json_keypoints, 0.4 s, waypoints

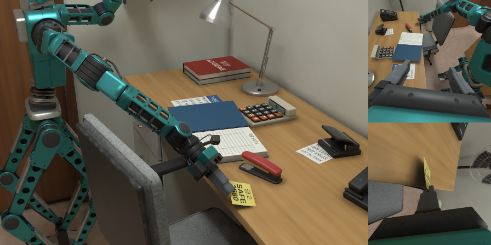R 411 -802 786, 43 -67 -61, 33 -51 80, 2. L 425 37 1170, -15 -75 -64, -96 26 -7, 94. Camera -98 -1781 1522, 33 84 -43, 93 -37 -2
{"right": {"points": [359.2, -721.7, 858.8, 407.8, -796.1, 777.5, 414.9, -807.1, 794.7]}, "left": {"points": [443.3, 127.1, 1246.7, 370.1, 51.3, 1165.8, 480.0, 22.0, 1174.2]}}

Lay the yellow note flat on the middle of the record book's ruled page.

{"right": {"points": [359.9, -722.3, 863.7, 408.7, -797.3, 783.1, 415.3, -807.4, 799.0]}}
